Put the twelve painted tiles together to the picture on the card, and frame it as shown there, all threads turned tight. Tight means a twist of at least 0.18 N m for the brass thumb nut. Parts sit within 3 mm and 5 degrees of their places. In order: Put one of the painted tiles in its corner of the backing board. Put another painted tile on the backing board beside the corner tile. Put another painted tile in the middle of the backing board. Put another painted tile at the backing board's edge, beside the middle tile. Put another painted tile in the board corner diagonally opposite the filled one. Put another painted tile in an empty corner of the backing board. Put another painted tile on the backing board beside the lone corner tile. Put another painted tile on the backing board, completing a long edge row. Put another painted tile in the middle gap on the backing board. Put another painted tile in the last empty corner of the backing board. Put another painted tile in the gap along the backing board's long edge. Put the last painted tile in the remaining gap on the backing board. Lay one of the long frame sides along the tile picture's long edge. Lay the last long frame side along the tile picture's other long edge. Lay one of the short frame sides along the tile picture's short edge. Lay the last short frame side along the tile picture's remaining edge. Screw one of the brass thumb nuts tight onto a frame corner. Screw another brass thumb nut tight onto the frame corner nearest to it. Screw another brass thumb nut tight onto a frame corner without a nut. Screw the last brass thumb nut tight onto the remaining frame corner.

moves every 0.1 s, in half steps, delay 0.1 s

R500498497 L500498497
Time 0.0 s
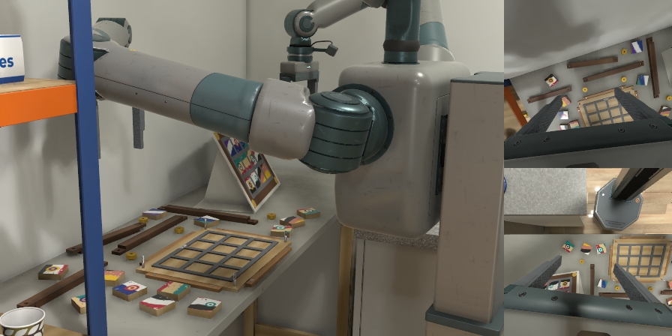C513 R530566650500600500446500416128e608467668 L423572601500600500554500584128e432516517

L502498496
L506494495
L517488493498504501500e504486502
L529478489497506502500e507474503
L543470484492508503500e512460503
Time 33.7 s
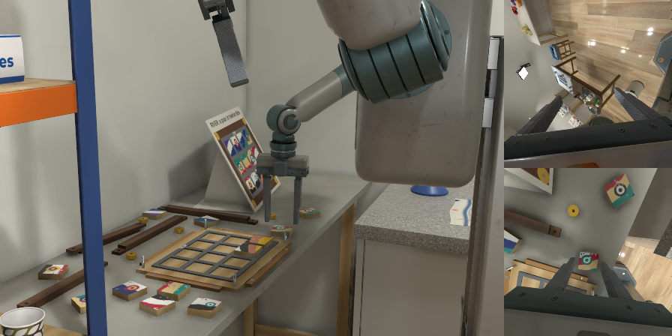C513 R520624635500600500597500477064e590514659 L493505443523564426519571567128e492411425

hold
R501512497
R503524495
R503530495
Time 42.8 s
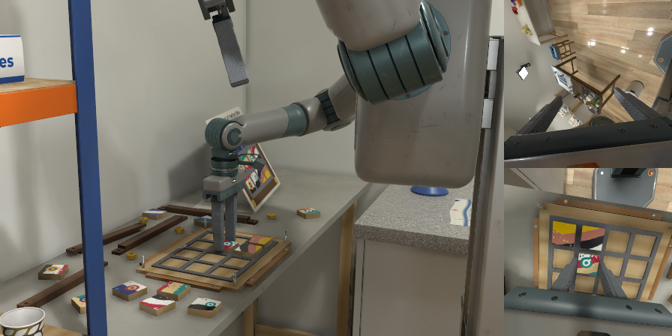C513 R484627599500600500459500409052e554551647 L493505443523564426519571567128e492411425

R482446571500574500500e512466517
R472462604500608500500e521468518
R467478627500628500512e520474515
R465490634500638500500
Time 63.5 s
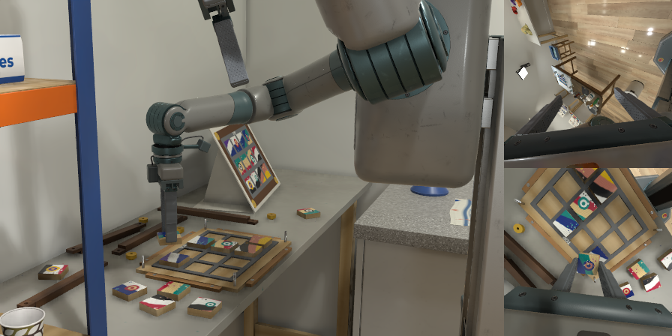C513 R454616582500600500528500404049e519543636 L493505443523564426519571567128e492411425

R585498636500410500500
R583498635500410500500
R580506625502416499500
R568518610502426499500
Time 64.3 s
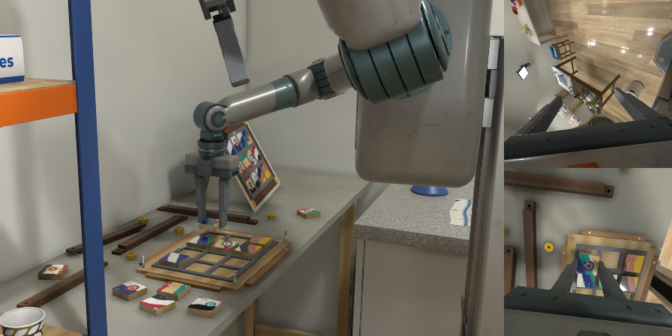C513 R476621619500600500590500457049e550532654 L493505443523564426519571567128e492411425

R503512501500496500500
R502506499
hold
hold
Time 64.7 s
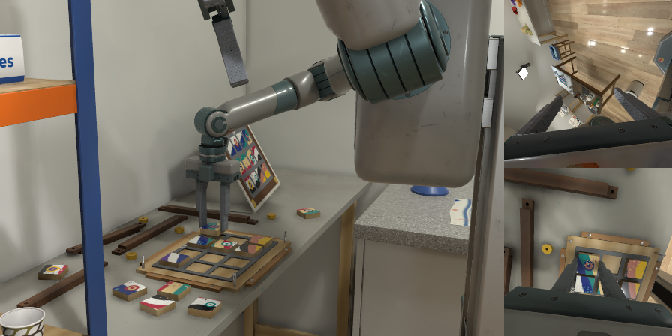C513 R476624620500600500591500459049e551533654 L493505443523564426519571567128e492411425

hold
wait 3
R500496494
hold
hold
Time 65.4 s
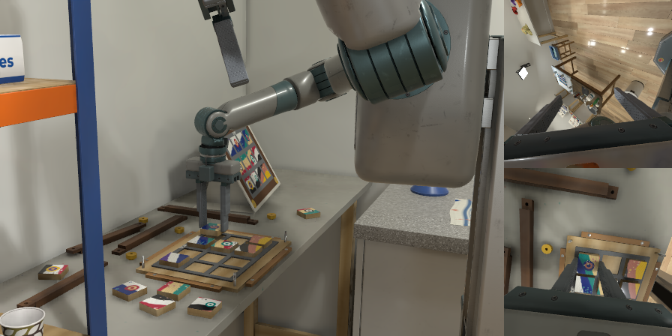C513 R476624620500600500591500459049e551533654 L493505443523564426519571567128e492411425

hold
hold
R501504497
R501510497
R501514497
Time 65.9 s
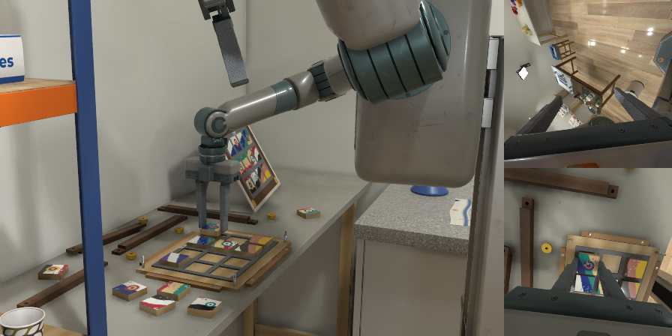C513 R476624620500600500591500459049e550533653 L493505443523564426519571567128e492411425

R501516497
R501514497
R501512497
R501508497
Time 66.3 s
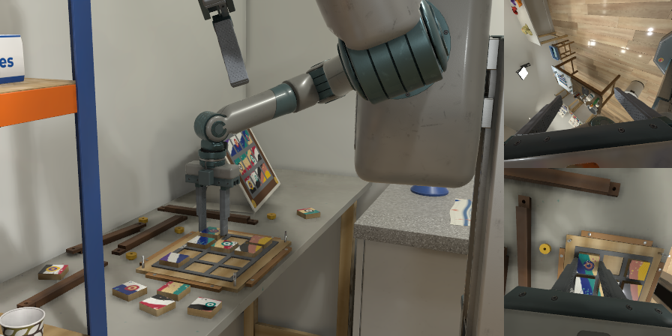C513 R476627620500600500591500459049e550534653 L493505443523564426519571567128e492411425

hold
hold
hold
R503500497500500500500
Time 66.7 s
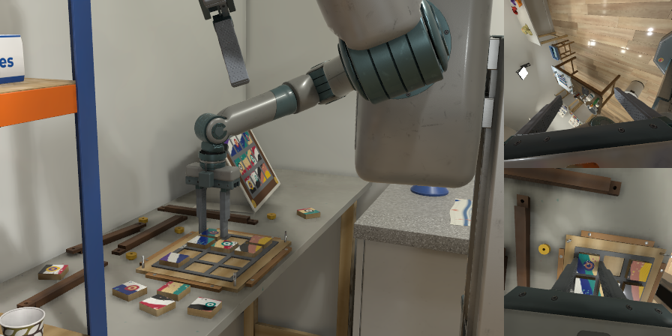C513 R476628620500600500591500459049e550534653 L493505443523564426519571567128e492411425

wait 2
R501500497500500500510
R501500497500500500503
R501496497
R501472497
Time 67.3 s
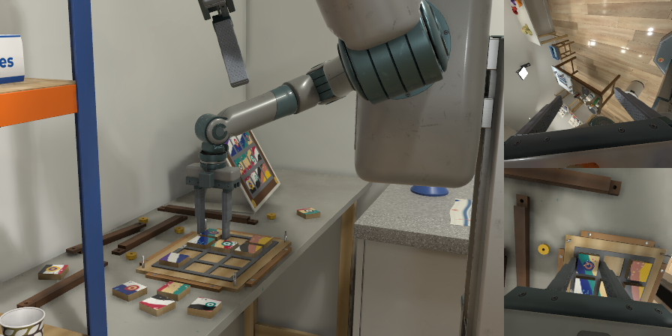C513 R476628620500600500591500459059e550535653 L493505443523564426519571567128e492411426

R507450502500498500500
R531440523500488500500
R563444549500476500500
R592462575500466500500
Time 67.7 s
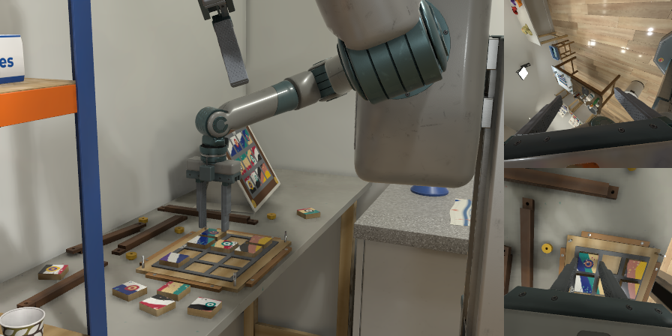C513 R477623621500600500592500461052e552532654 L493505443523564426519571567128e492411425

R610478588500458500512
R621490597500454500500
R622494599500452500500
R622496600500452500500
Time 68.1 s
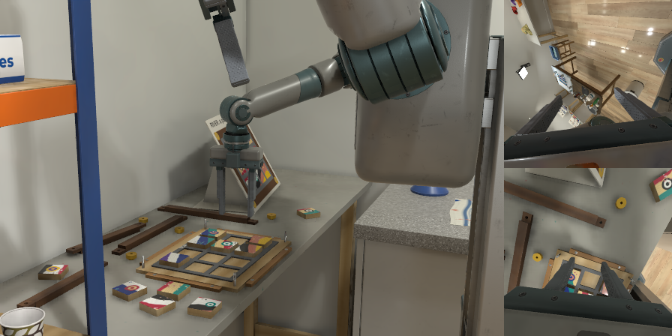C513 R493618634499600500598500481064e570524658 L494505443523564426519571567128e492411425

R623496598499452498500
R622496600502452499500
R624496600502452499500
R623496602500452500500
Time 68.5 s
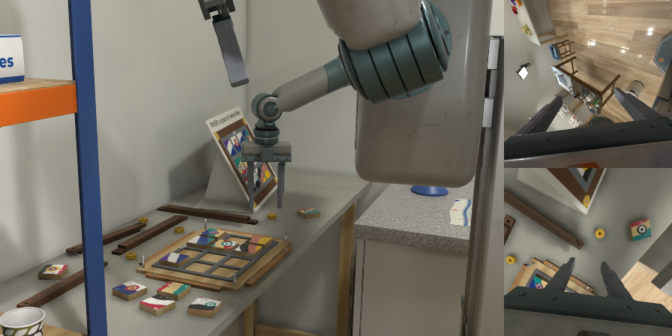C513 R512618650500600499600500507064e588514659 L493505443523564426519571567128e492411425

R622498599500452500500
R614502595500456500500e567458486
R603510582502460499500e551468487
R575518561502470499500e531484492
